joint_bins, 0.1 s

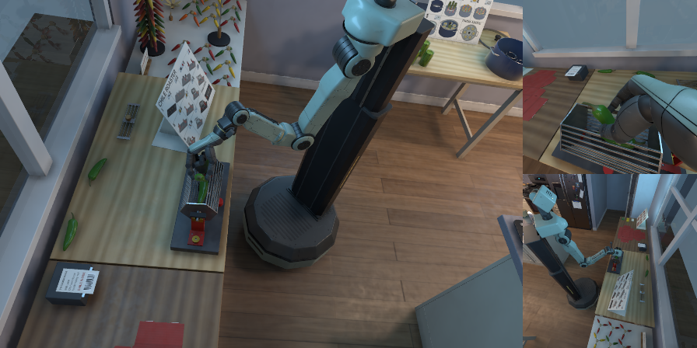R joints 23 8 121 17 -85 42, 620 -106 212, 38 53 -76, 71 -69 -12, 18, tips 20 31 149, 20 81 151, 8 55 75, -13 52 67. Torso joints 687. Base. Camera 1080 515 1352, -46 -35 -81, -75 64 15

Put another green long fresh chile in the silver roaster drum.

128 128 128 128 128 128 44 128 127 128 128 130 128 128 128 128 128 128 128 128 128 128 128
